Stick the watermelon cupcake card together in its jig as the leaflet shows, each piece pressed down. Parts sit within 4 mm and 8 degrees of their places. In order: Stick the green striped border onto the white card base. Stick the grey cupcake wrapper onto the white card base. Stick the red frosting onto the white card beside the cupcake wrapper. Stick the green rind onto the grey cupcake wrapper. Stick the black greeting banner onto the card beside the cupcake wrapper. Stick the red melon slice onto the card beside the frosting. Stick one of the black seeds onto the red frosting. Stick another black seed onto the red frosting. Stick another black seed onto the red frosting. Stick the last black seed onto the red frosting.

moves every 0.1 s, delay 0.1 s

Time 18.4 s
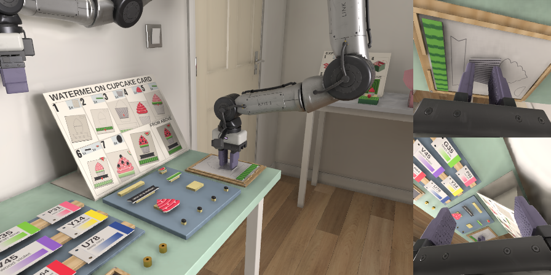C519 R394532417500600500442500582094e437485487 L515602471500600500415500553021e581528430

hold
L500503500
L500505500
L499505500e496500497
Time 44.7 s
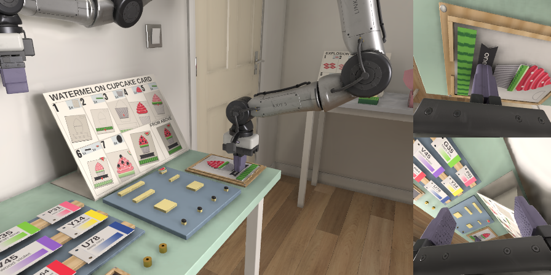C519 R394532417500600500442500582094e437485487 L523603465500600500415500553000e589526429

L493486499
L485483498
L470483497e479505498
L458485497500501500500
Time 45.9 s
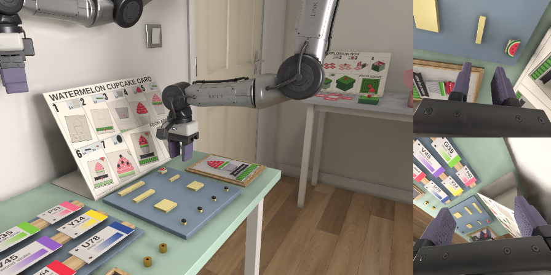C519 R394532417500600500442500582094e437485487 L476592461501600500416500555034e551529432

L478507498
L489507499
L496504499
hold
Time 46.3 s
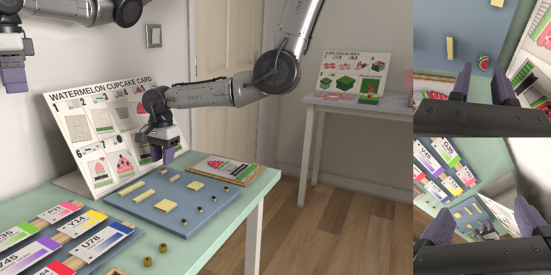C519 R394532417500600500442500582094e437485487 L466595460501600500417501555034e540527434

hold
hold
hold
hold
L501507500500501500500
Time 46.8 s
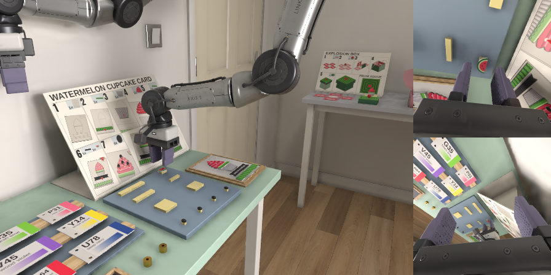C519 R394532417500600500442500582094e437485487 L465595460500600500417500555034e539527434

L501513500
L501513500
L500510500500500501494
L500507500
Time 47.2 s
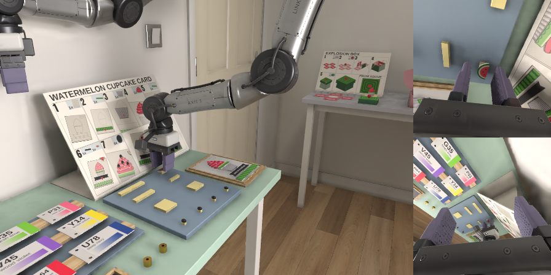C519 R394532417500600500442500582094e437485487 L465600460500600500417500556034e539527435

L500504500500500500466
hold
hold
hold
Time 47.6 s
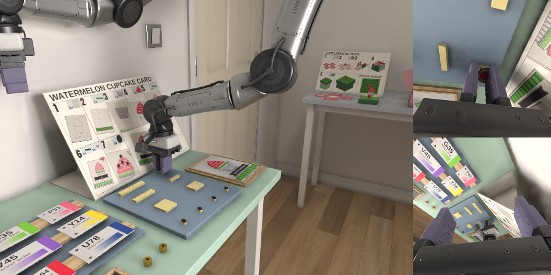C519 R394532417500600500442500582094e437485487 L465601460500600500417500556015e538526436

hold
hold
L502494501
L506488504
L515484512
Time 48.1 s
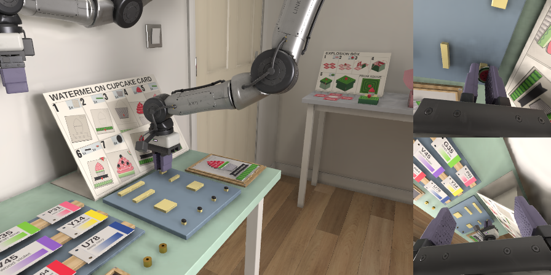C519 R394532417500600500442500582094e437485487 L466599460500600500417500556015e539527436

L527483521500499500500
L539487531e534507507
L548493537500498499500e538506510
L551499540e540505515
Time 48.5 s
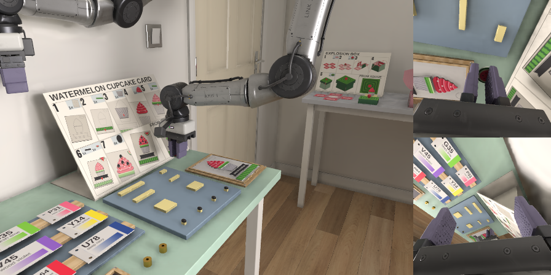C519 R394532417500600500442500582094e437485487 L479593471500600500417500555015e550529437

L551505540500499500500e538503517
L543509534500499500500
L533512525
L519512515500499500500
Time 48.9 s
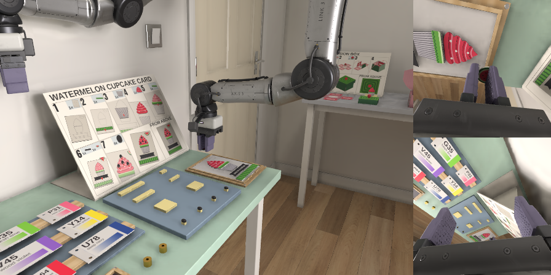C519 R395532417500600500442500582094e437485487 L499595486500600500415500553015e565531444

L510510508
L503506503
hold
hold
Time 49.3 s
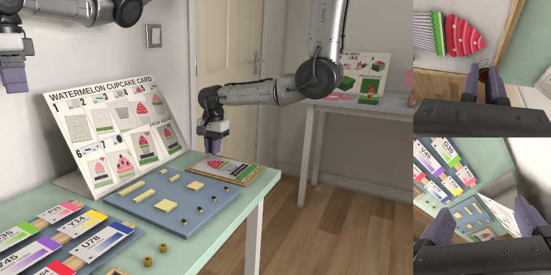C519 R394532417500600500442500582094e437485487 L503599489500600500415500553015e569530447

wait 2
L500506500
L500511500
L500511501
L500508501500500500510
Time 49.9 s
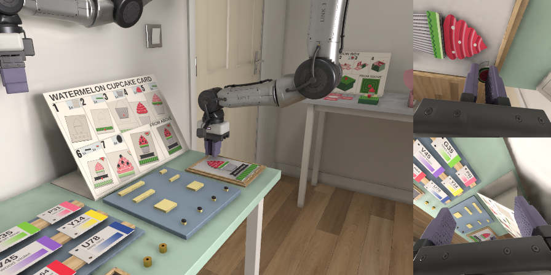C519 R394532417500600500442500582094e437485487 L503601490500600500415500553015e568530447

L500504500500500500507
hold
hold
hold
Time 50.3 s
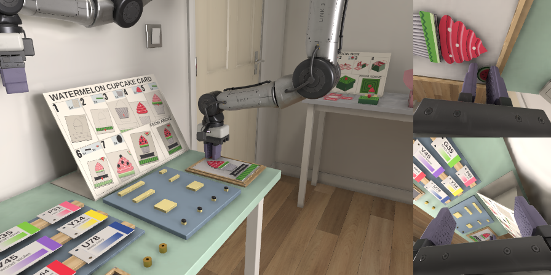C519 R394532417500600500442500582094e437485487 L503603490500600500415500553023e568530448

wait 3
L500497500
L500495500500500500478
hold
L500499500
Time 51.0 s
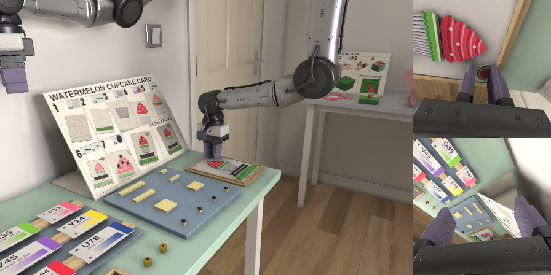C519 R394532417500600500442500582094e437485487 L503602490500600500415500553022e568530448

hold
hold
hold
hold
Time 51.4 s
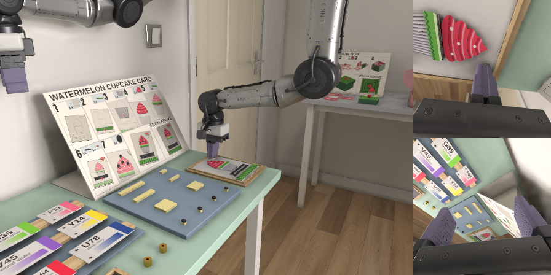C519 R394532417500600500442500582094e437485487 L503602490500600500415500553000e568530447

L500503500
L500505500
L500504500
hold
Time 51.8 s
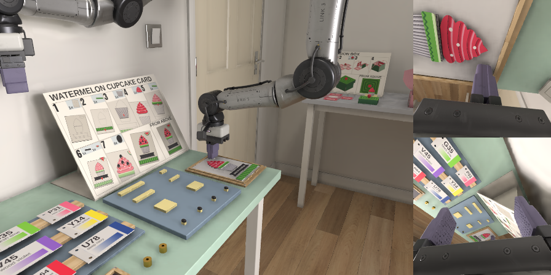C519 R394532417500600500442500582094e437485487 L503603490500600500415500553000e568530448

L500502500
hold
hold
L500501500
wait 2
L500497500
L500492499500501500527e501500494
L501486494500508500500
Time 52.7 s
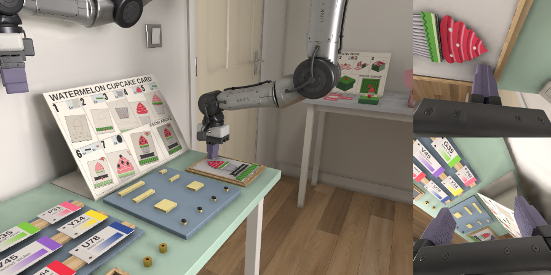C519 R394532417500600500442500582094e437485487 L503603490500600500415500553000e568530448

L501483486500517500500
L502483472500526500500
L503485460500533500500
L504488451500538500500e496491440
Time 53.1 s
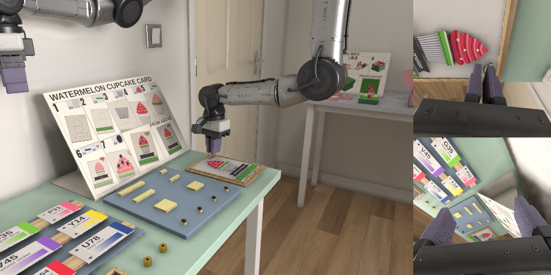C519 R394532417500600500442500582094e437485487 L504596484500600500430500571012e569530438

L505491449500540499500e494487437
L505494447500541499500e494483439
L505497447500541500500e495479442
L505499447500540500500
